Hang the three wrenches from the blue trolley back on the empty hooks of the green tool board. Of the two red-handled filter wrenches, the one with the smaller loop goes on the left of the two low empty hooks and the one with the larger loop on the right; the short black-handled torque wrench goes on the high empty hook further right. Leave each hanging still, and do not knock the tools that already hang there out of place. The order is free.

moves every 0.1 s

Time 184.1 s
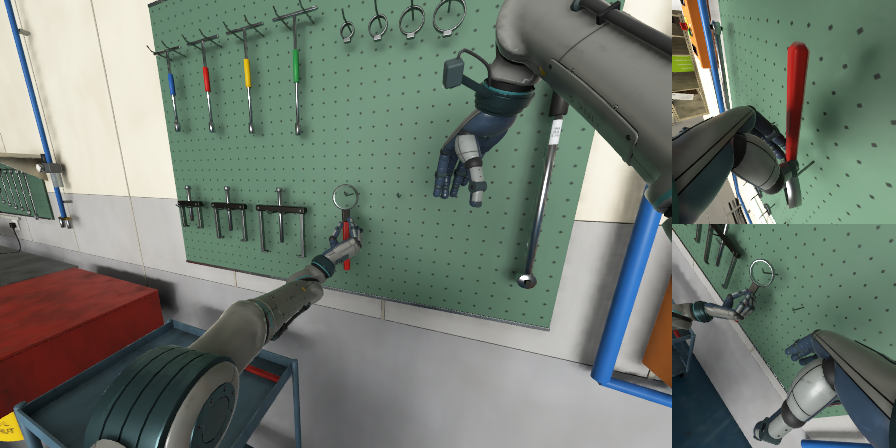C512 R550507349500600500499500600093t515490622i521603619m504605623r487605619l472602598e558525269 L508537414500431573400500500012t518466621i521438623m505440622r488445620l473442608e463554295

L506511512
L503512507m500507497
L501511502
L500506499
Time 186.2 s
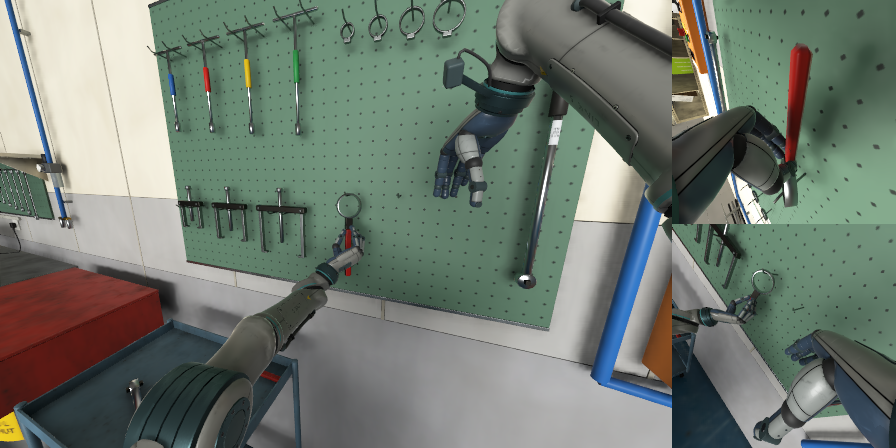C512 R550507349500600500499500600093t515490622i521603619m504605623r487605619l472602598e558525269 L510544417500431573400500500012t515466621i521438623m504439622r488445620l473442608e464561298

L500500500t502483494i500514496m500504499
Lt500501500i499500500m500499500
Lt500502500i498498500m500497500r500497500l500497500
Lt500504499i499496500m500495500r500495500l501497500
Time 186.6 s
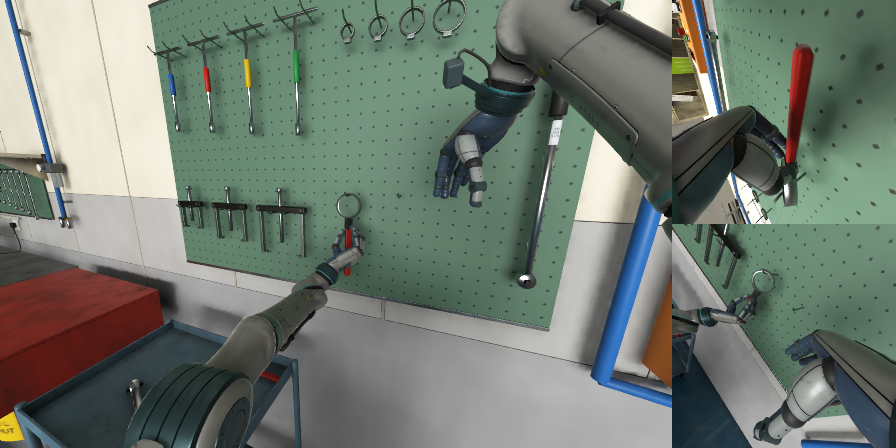C512 R550507349500600500499500600093t515490622i521603619m504605623r487605619l472602598e558525270 L510544417500431573400500500017t515469621i521436623m504438622r488443620l473441608e464561298

Lt500512499i499487500m500489500r500486500l501488500
Lt500511501i500488500m500488501r500489500l499486500
Lt500507501i500495500m500494501r500491500l499487500
Lt500501501i500501499r500494500l499494500
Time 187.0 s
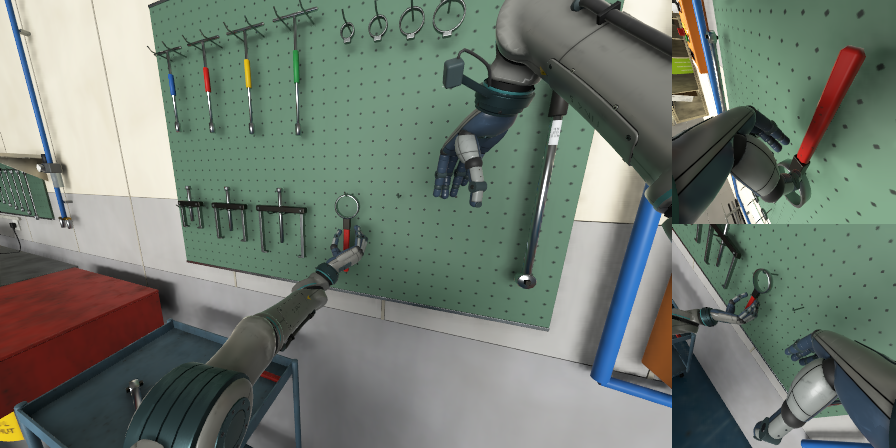C512 R550507349500600500499500600093t515490622i521603619m504605623r487605619l472602598e558525270 L510544417500431573400500500038t515479622i521425623m504427623r488430620l472426608e464561298

Ll500497500
hold
hold
hold
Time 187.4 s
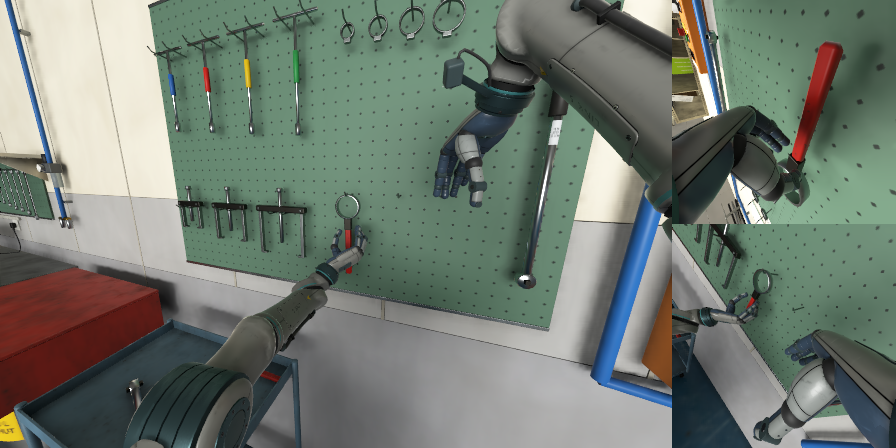C512 R550507349500600500499500600093t515490622i521603619m504605623r487605619l472602598e558525270 L510544417500431573400500500036t515478622i520427623m504427623r488427620l472424608e464561298

L497505491t500507500i501493500m500493500r500493500l500493499
L493510481
L489514472
L486520467499499499500m500498500
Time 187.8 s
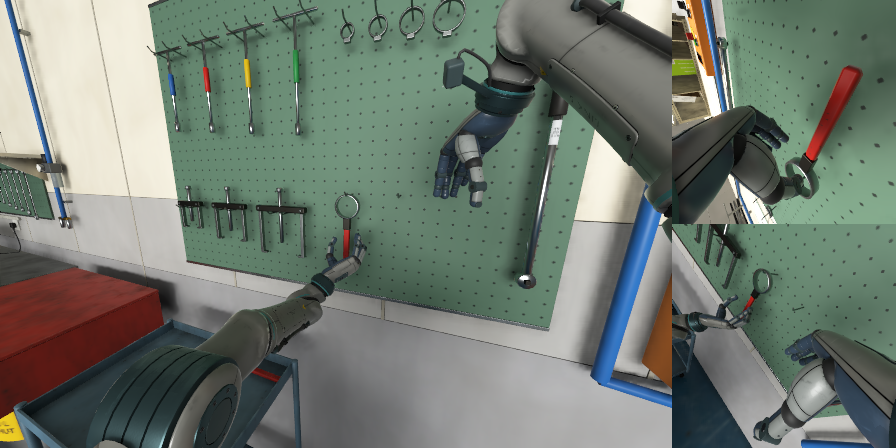C512 R550507349500600500499500600093t515490622i521603619m504605623r487605619l472602598e558525270 L506549408500432573400500500049t515485622i521420623m504420623r487420620l473418606e463552294

L486528468497497497500e496474483
L489535473494495495500e488482490
Re500500500 L493541479490493493500e489491495
L495543485489491491500e496498499
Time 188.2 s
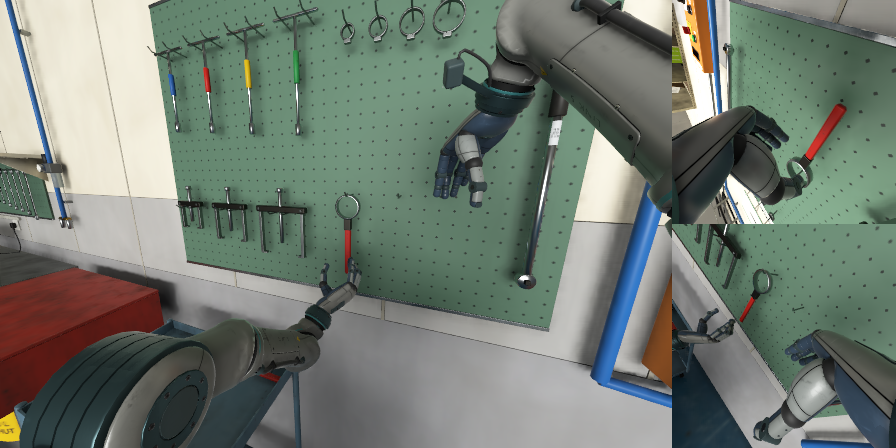C512 R550507349500600500499500600093t515490622i521603619m504605623r487605619l472602598e558525269 L502565397488441580401508491050t515485622i521420623m504420623r487420620l472418606e460543289

L494543490488491491500
L490539494487491491500
L485532497487491491500
L480529500487491490500
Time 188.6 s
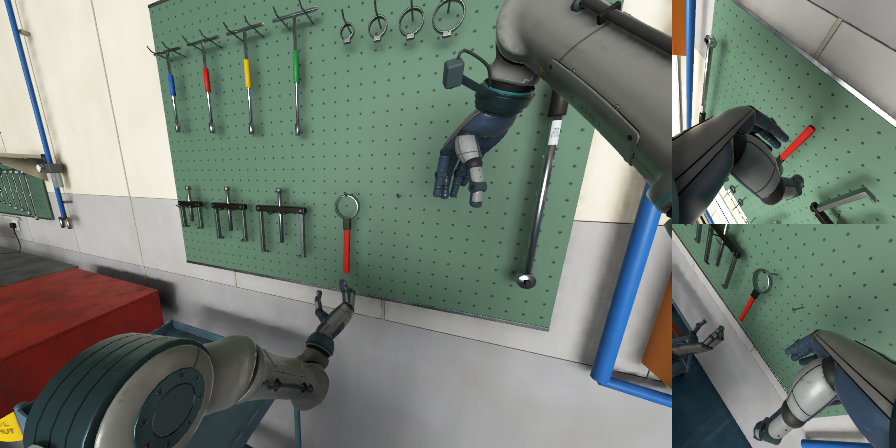C512 R550507349500600500499500600093t515490622i521603619m504605623r487605619l472602598e558525269 L497580395472457586404517477050t515485622i521420623m504420623r487420620l472418606e459544289

L475524504487491490500
L472520506487491491500
L469517507487491491500
L467516509487491491500
